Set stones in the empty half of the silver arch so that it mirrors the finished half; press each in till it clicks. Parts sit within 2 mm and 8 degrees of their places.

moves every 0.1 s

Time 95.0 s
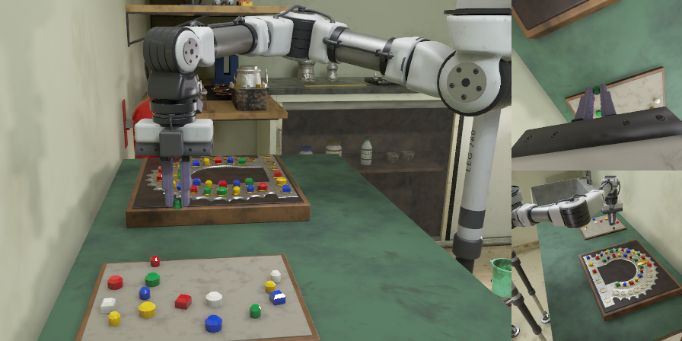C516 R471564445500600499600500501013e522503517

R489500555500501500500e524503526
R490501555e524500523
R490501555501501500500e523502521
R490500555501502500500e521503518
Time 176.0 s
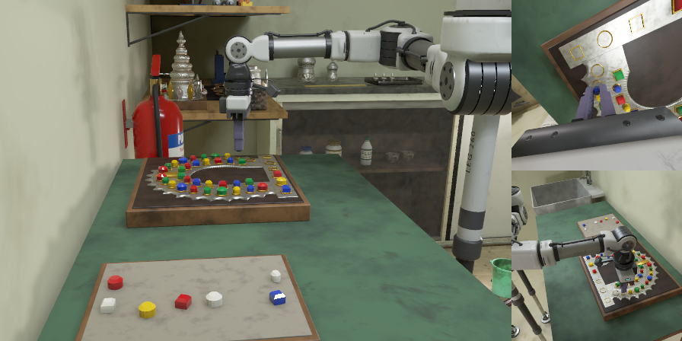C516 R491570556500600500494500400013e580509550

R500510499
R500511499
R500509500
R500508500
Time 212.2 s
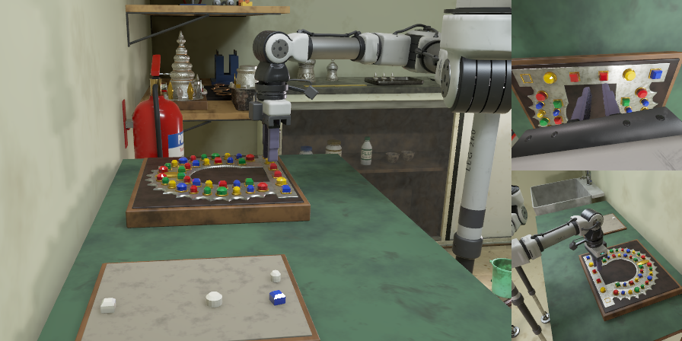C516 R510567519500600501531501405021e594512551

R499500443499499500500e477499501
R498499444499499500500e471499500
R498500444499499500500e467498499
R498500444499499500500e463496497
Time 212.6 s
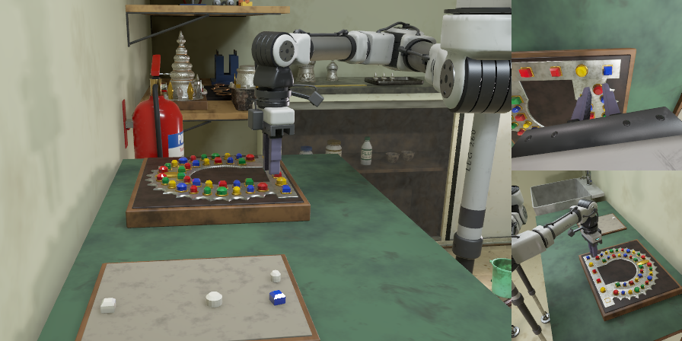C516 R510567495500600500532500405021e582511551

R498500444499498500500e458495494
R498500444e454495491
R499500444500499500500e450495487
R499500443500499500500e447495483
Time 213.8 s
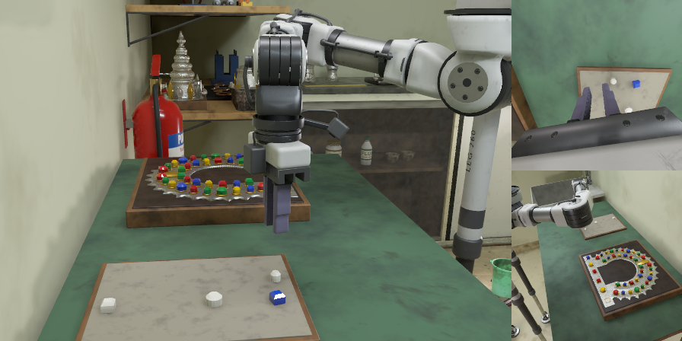C516 R510567423500600501537500407021e520504514

R498502444499498500500e466500450
R498505447e471502450
R499512460
R500517475
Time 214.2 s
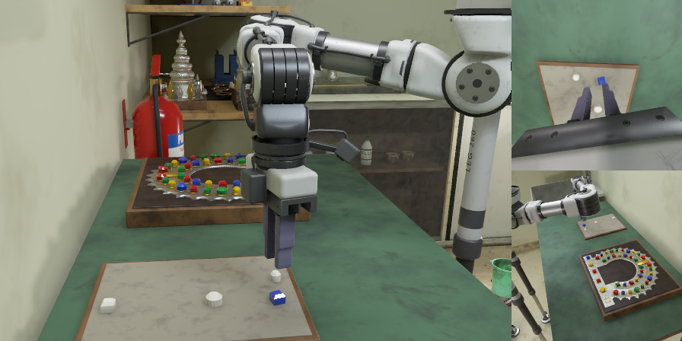C516 R510571403500600500539500408021e508505493

R500516488
R500511496
R500505500
hold
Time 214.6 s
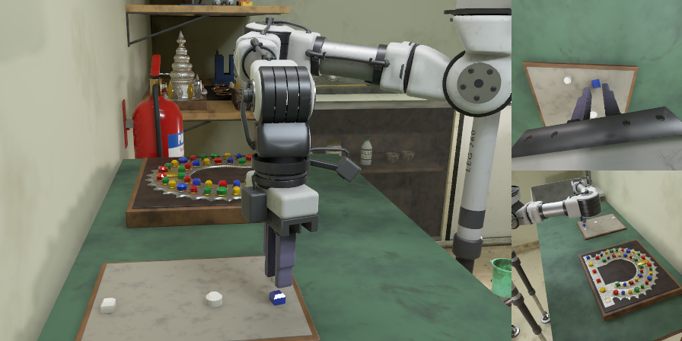C516 R510575401500600500539500408021e506508490

hold
R500500500500499500500
hold
hold
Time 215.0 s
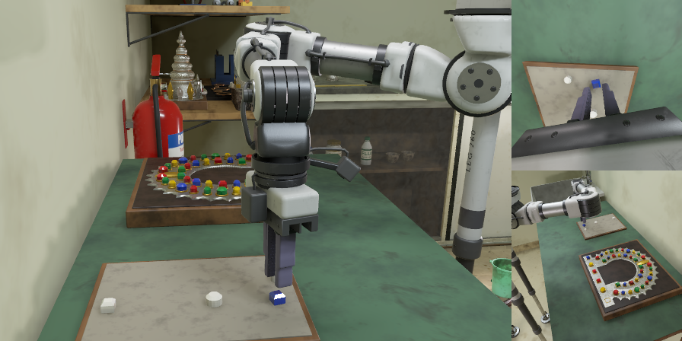C516 R510575401500600500539500408021e506508490

R500508501
R500515501
R500516501
R500512500
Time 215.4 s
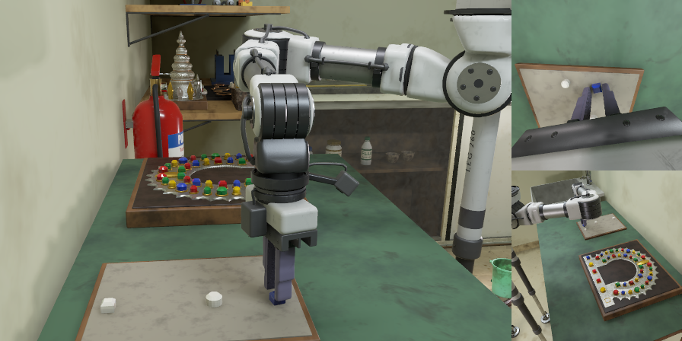C516 R510580402500600500539500408021e506511490

R500507500
R500504500
R500502500e500497499
hold
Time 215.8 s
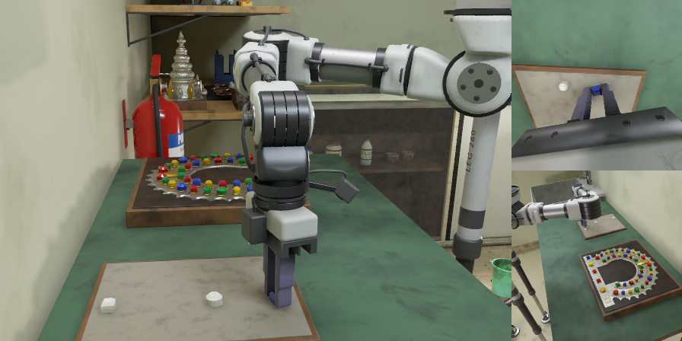C516 R510582402500600500540500408021e506512490

hold
R500500500500499500479
hold
hold
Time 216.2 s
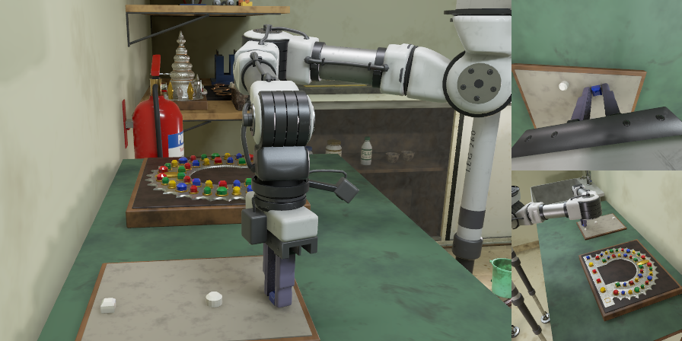C516 R510582402500600500540500408021e506511490

hold
hold
hold
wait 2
R500492500
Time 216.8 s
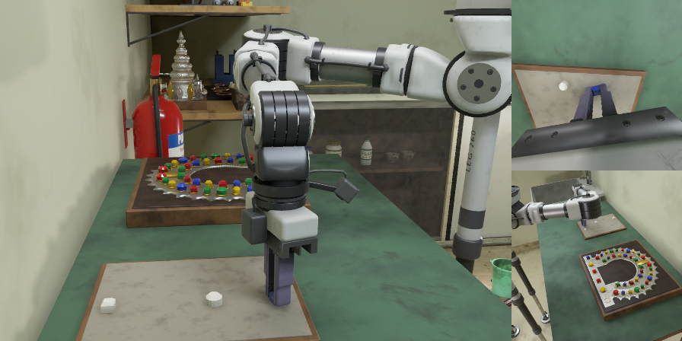C516 R510581402500600500540500408015e506511490

R499482501
R500471506500501500500
R500465513500502500500
R500469529500503500500e516482529
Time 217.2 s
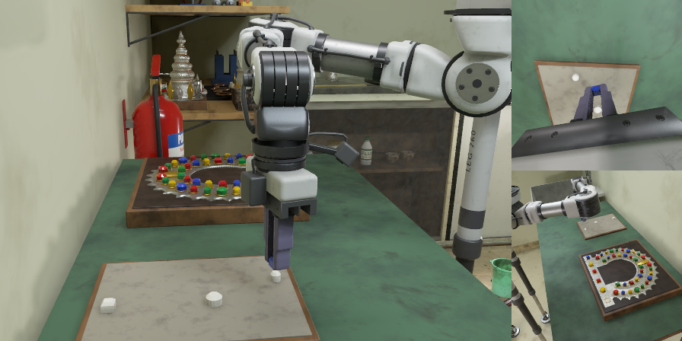C516 R510569406500600500539500408015e508506494

R501478543500503500500e524487542
R501489552e530496548
R501497554500502500500e535501550
R501500554500503499500e538502546
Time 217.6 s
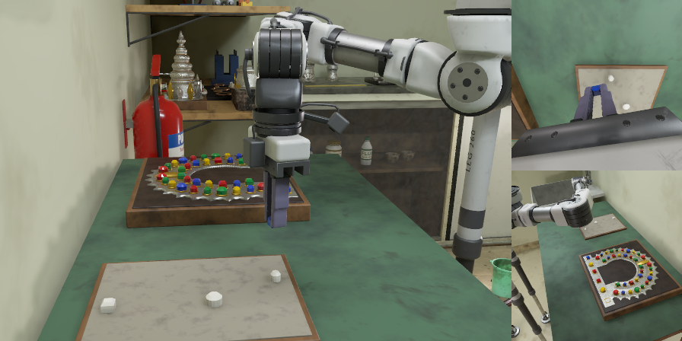C516 R509565428500600499535499406015e520503514

R501500554501503500500e541503544
R501500554501503500500e544504541
R501500554501503500500e547504538
R500500555500503500500e550504533
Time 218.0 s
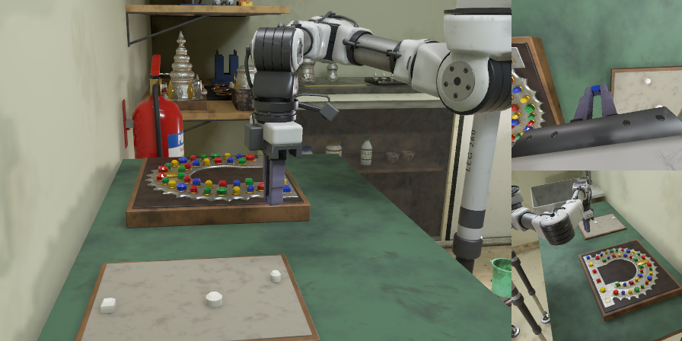C516 R509565451500600500531500405015e538505533

R500500555500503500500e552505530
R501500554500503500500e552504525
R501500554501503500500
R501500555
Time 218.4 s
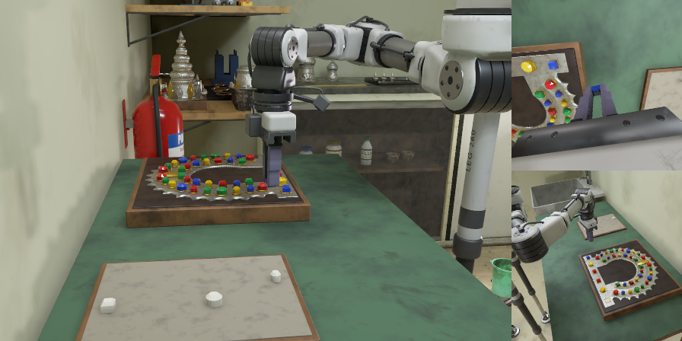C516 R509565474500600499527500404015e560508545

R501500555501502499500
R501501554500503500500
R500501554500503500500e540503506
R501500554501503500500e535500503
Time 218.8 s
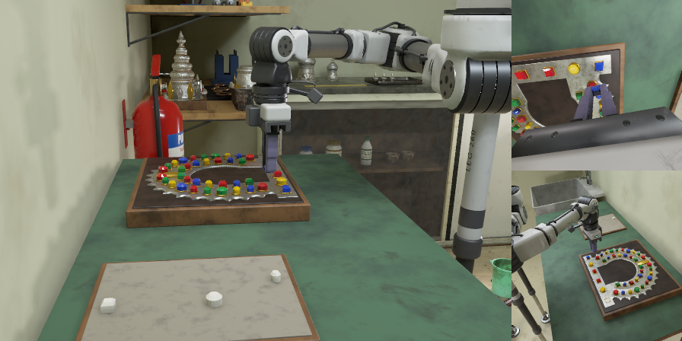C516 R509565497500600499524499403015e579511550

R501500554501503500500e532502502
R501500554501503500500e529502501
R501500555501503500500e524503500
R501500554500503500500e518503499
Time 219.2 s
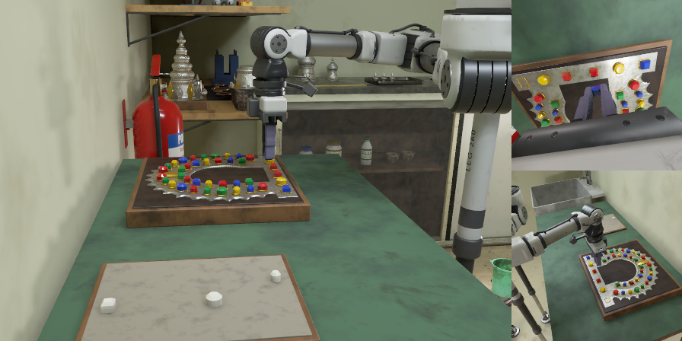C516 R508565521500600500519500402015e591512551

R501501554500503500500e515502499
R501501554501503500500e511501499
R501500554501503500500e507500499
R501501553e504501500
